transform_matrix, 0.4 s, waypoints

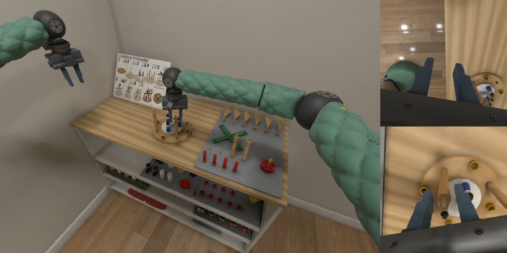R 767 215 140, -1 0 -100, -29 96 0, 34. L 715 629 321, 0 0 -100, 88 -47 0, 31. Base. Head 11 40. Camera 148 24 646, 75 15 -65, 19 -98 0
right matrix: -0.957 -0.290 -0.005 0.767 -0.290 0.957 -0.001 0.215 0.005 0.000 -1.000 0.140; gripper: 0.034
left matrix: 0.468 0.884 0.000 0.715 0.884 -0.468 -0.002 0.629 -0.002 0.001 -1.000 0.321; gripper: 0.031
base: 0.000 0.000 0.000
head: 0.196 0.695

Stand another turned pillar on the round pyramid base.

right matrix: -0.959 -0.282 0.002 0.764 -0.282 0.959 -0.001 0.205 -0.001 -0.002 -1.000 0.187
left matrix: 0.468 0.884 0.000 0.715 0.884 -0.468 -0.002 0.630 -0.002 0.001 -1.000 0.320
